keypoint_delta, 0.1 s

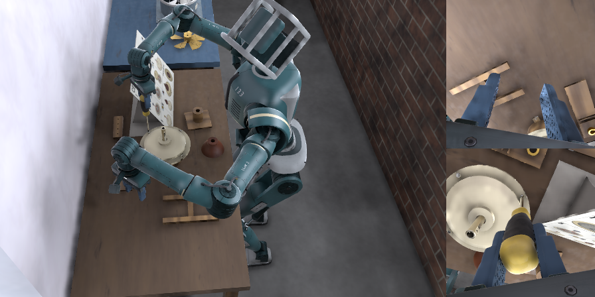R -267 1106 1156, -1 100 -1, -61 0 79, 29. L -245 1090 732, 0 100 1, -82 -1 57, 46. Base. Camera 1371, 2 76 64, 100 -3 0

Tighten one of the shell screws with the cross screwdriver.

R498505500482500522517500476 L500500500 B500500500
